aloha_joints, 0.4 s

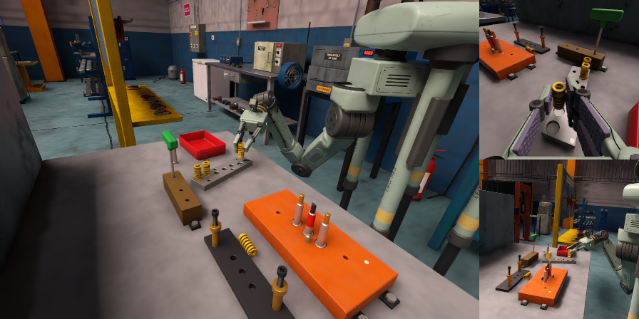R joints 82 37 -57 142 -74 87 -24, 549 73 78, 24 90 -37, 97 -26 0, 19. Torso joints 599. Base. Camera 497 738 364, 8 -89 -45, -99 -10 3
[1.428, 0.638, -0.999, 2.474, -1.294, 1.521, -0.415, 0.16, 0.599, 0.000, 0.000, 0.000]

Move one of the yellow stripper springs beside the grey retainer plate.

[1.445, 0.614, -1.016, 2.473, -1.305, 1.536, -0.433, 0.09, 0.599, 0.000, 0.000, 0.000]
